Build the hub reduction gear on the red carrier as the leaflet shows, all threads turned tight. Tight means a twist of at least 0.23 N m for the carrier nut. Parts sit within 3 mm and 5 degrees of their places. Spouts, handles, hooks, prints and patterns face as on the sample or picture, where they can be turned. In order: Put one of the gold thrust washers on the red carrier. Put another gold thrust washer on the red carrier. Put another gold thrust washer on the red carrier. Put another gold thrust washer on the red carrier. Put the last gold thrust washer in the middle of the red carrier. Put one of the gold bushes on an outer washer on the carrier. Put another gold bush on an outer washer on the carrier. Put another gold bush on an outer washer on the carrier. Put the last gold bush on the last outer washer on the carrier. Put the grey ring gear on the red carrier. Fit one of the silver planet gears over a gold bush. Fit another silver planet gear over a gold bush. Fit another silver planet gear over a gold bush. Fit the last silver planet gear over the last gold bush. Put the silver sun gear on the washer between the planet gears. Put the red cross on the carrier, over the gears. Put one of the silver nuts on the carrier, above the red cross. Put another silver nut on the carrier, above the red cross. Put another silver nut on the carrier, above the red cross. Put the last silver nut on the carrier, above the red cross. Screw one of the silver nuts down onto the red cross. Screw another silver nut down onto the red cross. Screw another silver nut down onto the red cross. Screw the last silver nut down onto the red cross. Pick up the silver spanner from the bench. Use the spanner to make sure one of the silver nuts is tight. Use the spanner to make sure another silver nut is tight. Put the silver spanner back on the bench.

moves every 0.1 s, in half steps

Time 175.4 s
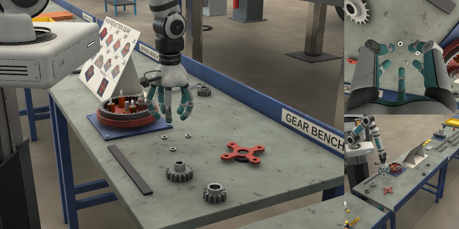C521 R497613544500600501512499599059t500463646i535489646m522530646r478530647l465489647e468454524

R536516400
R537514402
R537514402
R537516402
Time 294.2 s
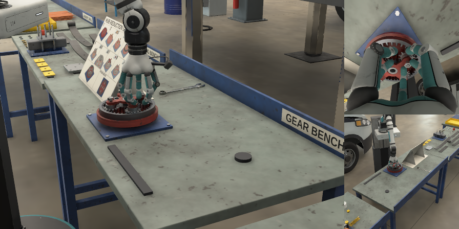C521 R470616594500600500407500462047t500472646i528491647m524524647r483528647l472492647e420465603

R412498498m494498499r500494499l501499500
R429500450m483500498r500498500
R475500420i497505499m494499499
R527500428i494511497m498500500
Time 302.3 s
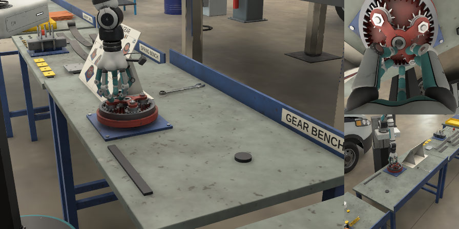C521 R448616602500600499409500459050t500471646i527491647m533522648r483525646l473490646e413457607

R430500447m483500498r500499500
R476500419i497505499m494499499l500501500
R529500429i494511498
R573500458t500511497i498504499
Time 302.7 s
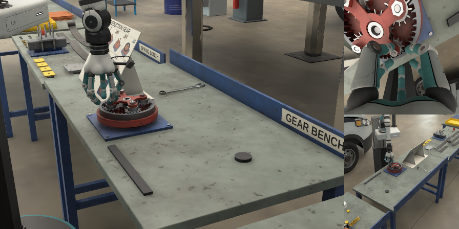C521 R441616592500600500409500459048t500461649i528488647m517523646r483523646l473491646e411457599

R572500515
R559498561t500501500
R511498578l511488499
R456498570
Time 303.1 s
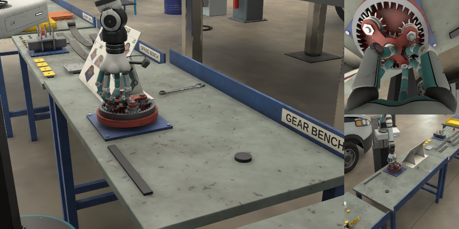C521 R452616598499600500409499459046t500471646i527491646m517523646r485532648l472491647e415459605

R424498524r498490499l501499500
R413500475r500497499
R453498435m486500498r501499500
R495500416i497509499m497500499l500501500
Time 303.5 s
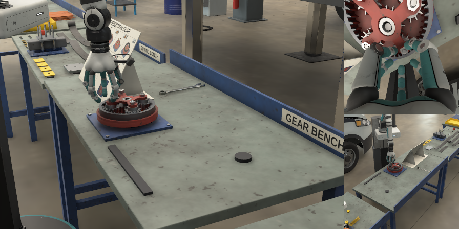C521 R441616598501600500409500459042t500471646i532479648m518524647r483523646l473490647e411456602

R550500441i496508498
R576502481t500511497i499502499m501500500
R569498538t500503499i500501500
R545496573
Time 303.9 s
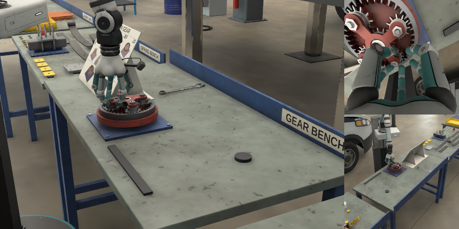C521 R451616592499600501409499459042t500472646i527491646m516524646r483524647l465499647e414459601

R487498576l509491499
R440498556l502498499
R415500503r499494499l501500500
R419502456m484503500
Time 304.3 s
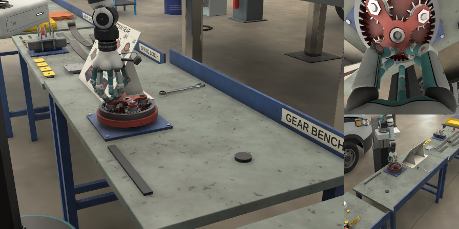C521 R444616601500600499409500459045t500471646i527487647m524524647r483524647l473491646e412456606

R470502425r500499500
R516504421i500512500m498499500
R564506454i500506500
R579508502i500502500
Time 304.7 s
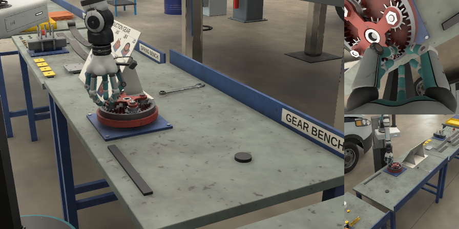C521 R444616589501600501409501459042t500471646i527490647m517523647r483523647l473492647e412458598

R560500556l501496500
R525500582l503484503
R471500571l503487502
R428500535r500494498l501495500
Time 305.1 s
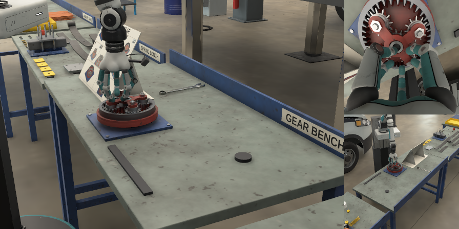C521 R452616600499600500409499459045t500471646i528491647m521523647r482526648l472494646e414458606

R414500481m492500499r500499499l501498500
R431502440m484505500
R486504421i499504500m494503500
R541506429i500507500m498502500
